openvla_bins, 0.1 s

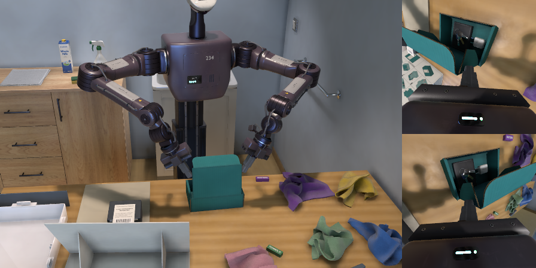R -48 154 1607, 48 77 42, 87 -44 -21, 0. L 171 138 1640, -47 84 27, 82 31 48, 0. Base. Camera 1067, 1 -88 -48

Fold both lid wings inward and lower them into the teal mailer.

127 127 136 128 126 127 0 127 128 135 128 131 130 1 128 128 128
